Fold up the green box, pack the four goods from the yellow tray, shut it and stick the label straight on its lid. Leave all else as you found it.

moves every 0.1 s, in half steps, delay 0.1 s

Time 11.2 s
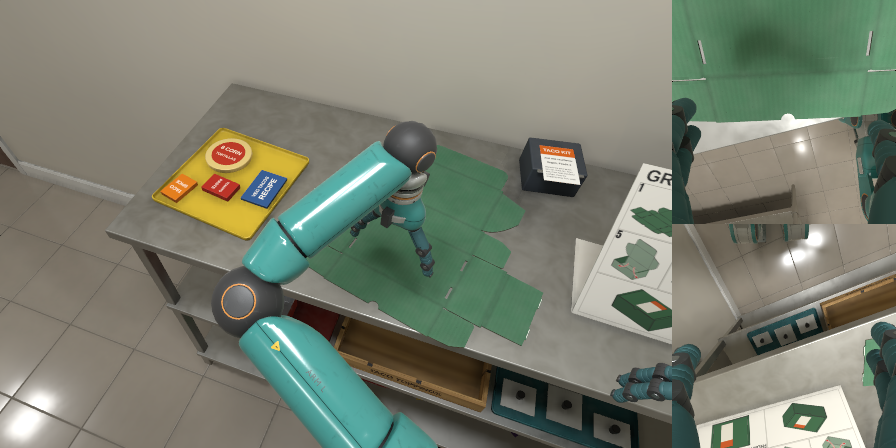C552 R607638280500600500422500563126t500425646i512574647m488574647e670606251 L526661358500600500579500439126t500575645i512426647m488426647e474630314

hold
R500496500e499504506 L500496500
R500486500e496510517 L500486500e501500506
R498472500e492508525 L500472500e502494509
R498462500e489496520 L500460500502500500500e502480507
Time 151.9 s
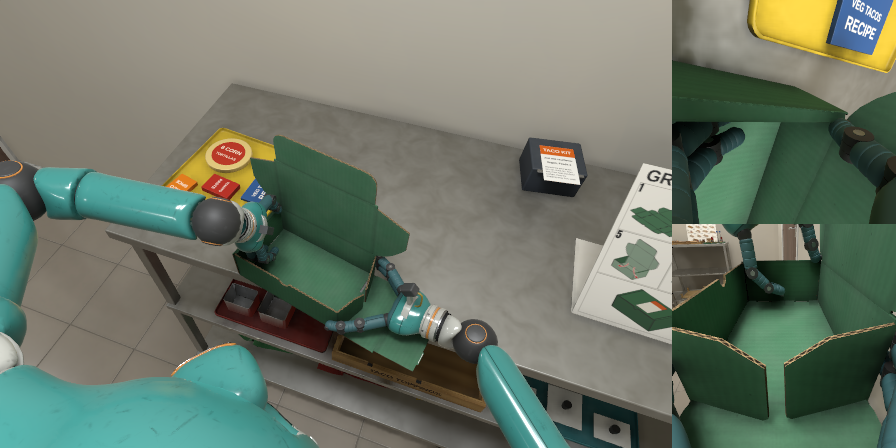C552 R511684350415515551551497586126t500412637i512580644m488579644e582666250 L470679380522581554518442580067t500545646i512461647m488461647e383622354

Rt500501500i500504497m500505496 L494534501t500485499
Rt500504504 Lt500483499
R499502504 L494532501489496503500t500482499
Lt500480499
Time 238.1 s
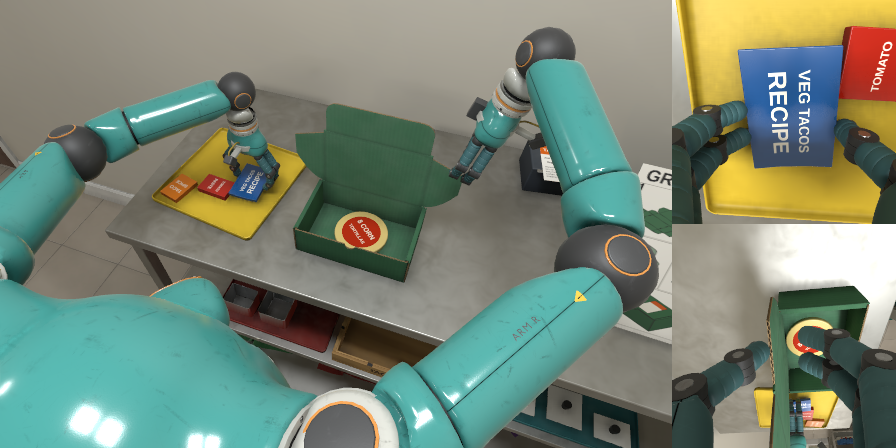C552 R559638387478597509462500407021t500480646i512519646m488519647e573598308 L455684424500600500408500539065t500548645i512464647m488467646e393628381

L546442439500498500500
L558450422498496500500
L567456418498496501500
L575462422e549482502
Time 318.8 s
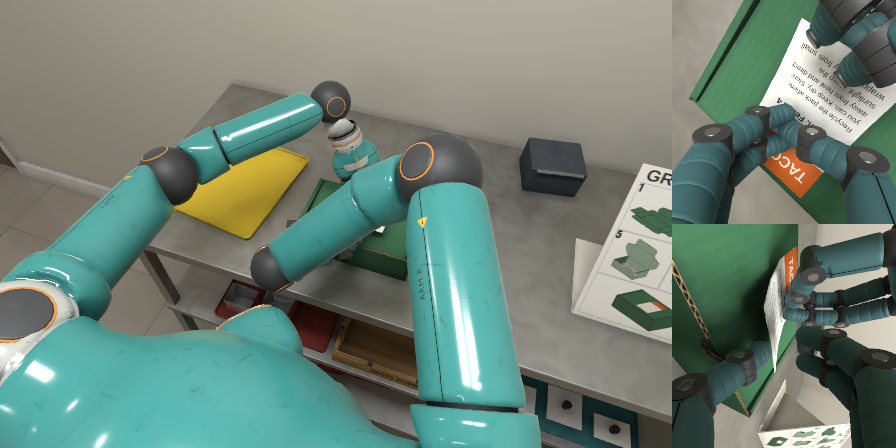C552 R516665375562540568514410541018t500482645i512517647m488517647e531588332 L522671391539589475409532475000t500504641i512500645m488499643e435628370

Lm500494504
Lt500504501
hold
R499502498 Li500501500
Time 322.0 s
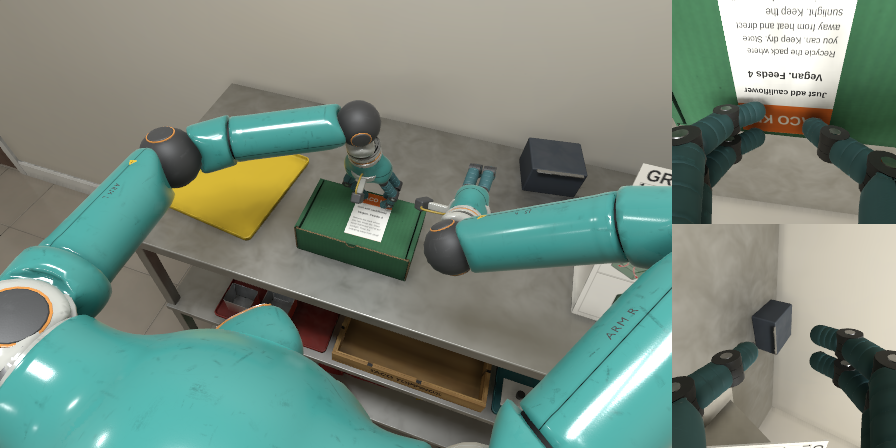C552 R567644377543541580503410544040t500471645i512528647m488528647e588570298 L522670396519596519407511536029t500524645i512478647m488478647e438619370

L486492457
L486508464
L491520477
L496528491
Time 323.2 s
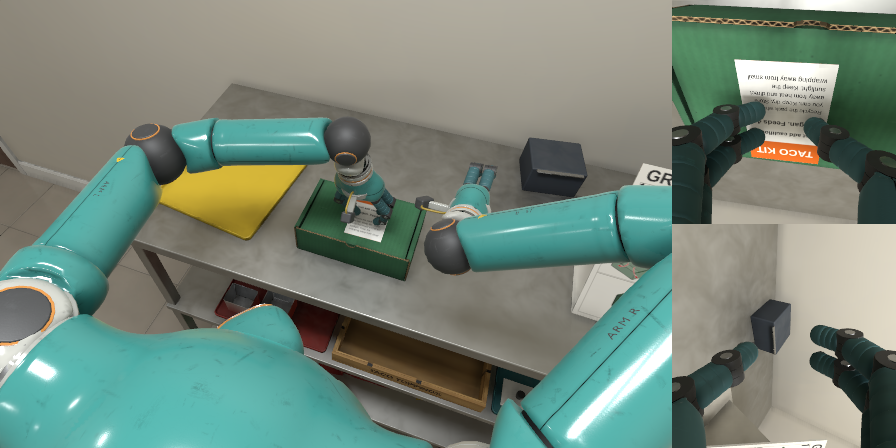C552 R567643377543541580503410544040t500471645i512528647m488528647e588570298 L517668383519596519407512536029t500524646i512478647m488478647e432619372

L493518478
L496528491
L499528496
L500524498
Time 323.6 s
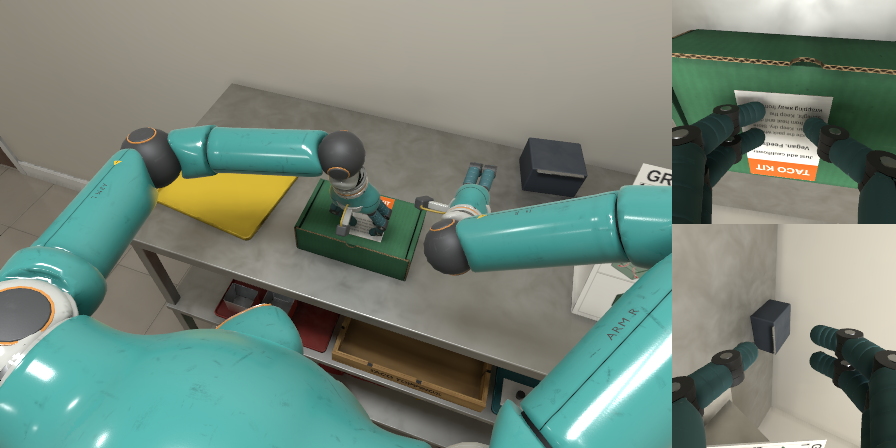C552 R566643376543541580503410544040t500471645i512528647m488528647e588570298 L516671379520596520407512535028t500523645i512478647m488478647e430621372

L500510500t500507501i500494500m500494500
L496486501t500509501
R502498500 L485458509t500510501
L472430522t500505501
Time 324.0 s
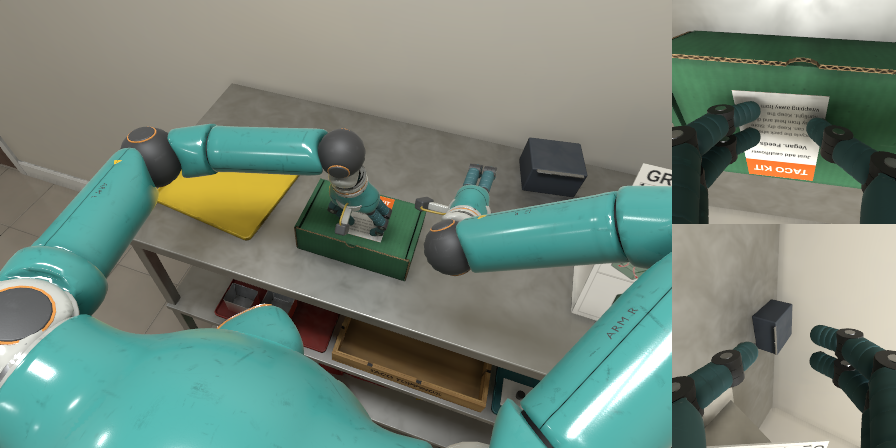C552 R567644377543541580503410544040t500471645i512528647m488528647e588570298 L515669379519596519407511536038t500528646i512473647m488473647e430620372

L460424527t500501500
L457424531t500498500
L457428531
L457426531e467454500
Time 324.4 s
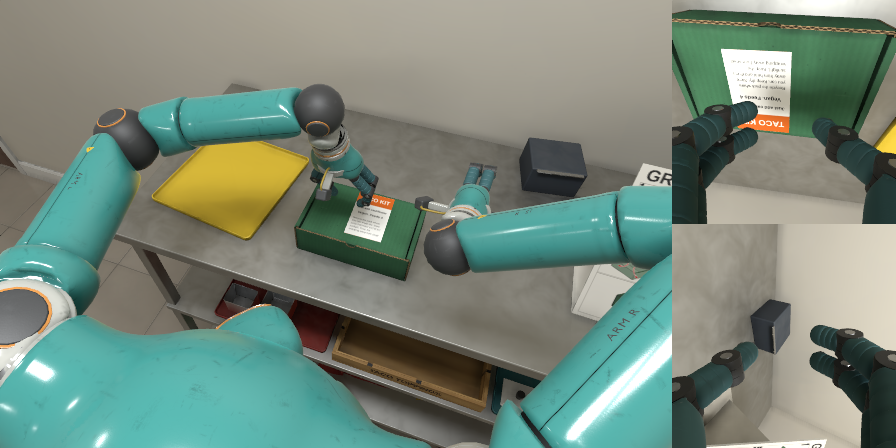C552 R566643376543541580503410544040t500471645i512528647m488528647e588570298 L507653385520596519407512536041t500530646i512472647m488472647e423612373

L467442525
L482470514
hold
hold
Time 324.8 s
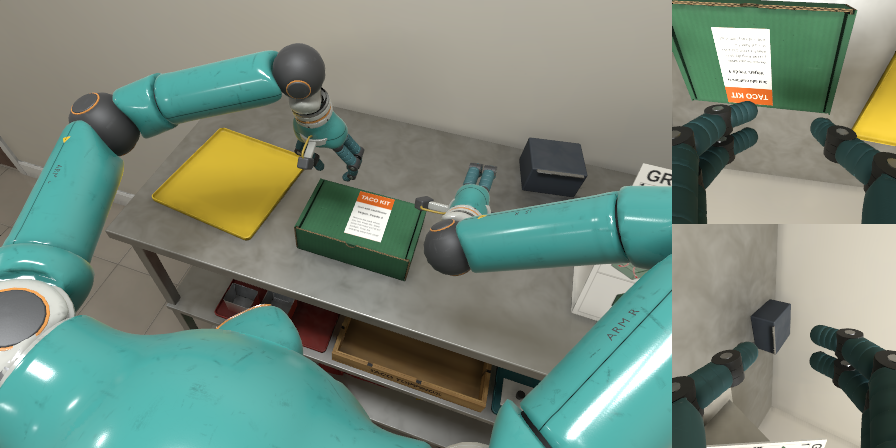C552 R566643376543541580503410544040t500471645i512528647m488528647e588570298 L501643390520596519407512536040t500529646i512472647m488472647e417605373

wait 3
R498500500
R499502498
hold
hold
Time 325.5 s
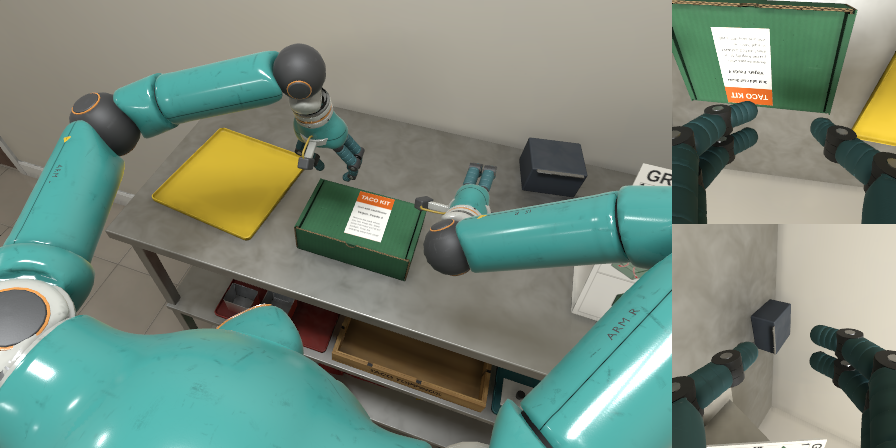C552 R566643376543541580503410544040t500471645i512528647m488528647e588570298 L501643390519596519407512536040t500529646i512472647m488472647e417605373

hold
L500500500
hold
hold
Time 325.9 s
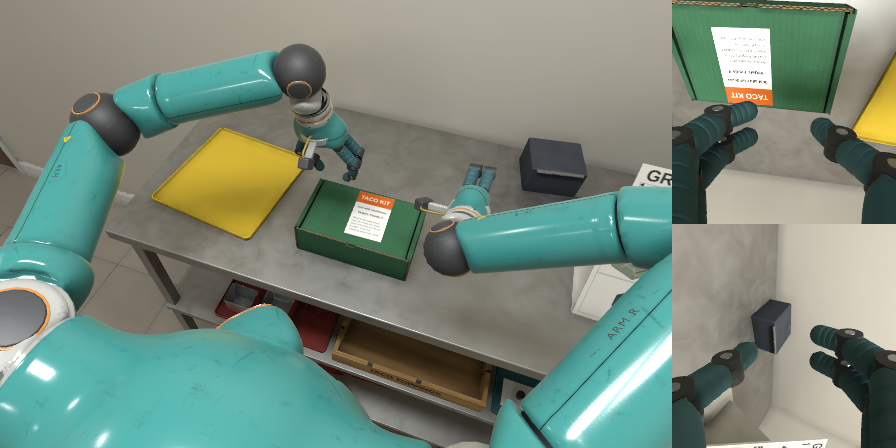C552 R566643376543541580503410544040t500471645i512528647m488528647e588570298 L501643390519596519407512536040t500529646i512472647m488472647e417605373

hold
hold
hold
hold
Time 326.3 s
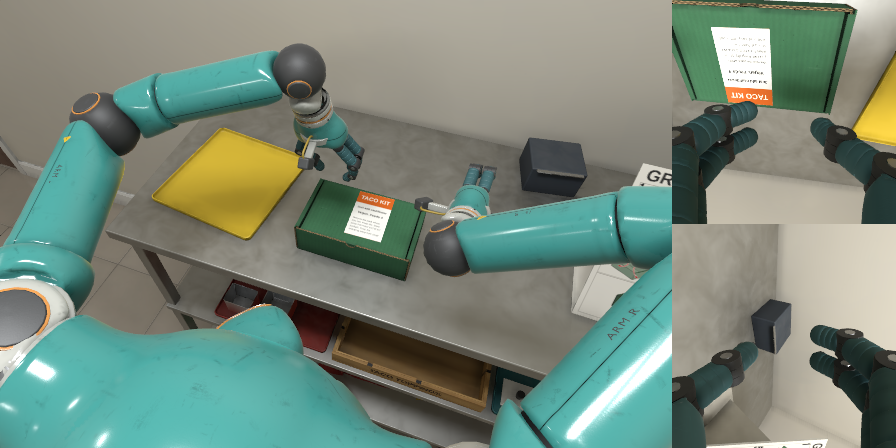C552 R566643376543541580503410544040t500471645i512528647m488528647e588570298 L501643390519596519407512536040t500529646i512472647m488472647e417605373

done
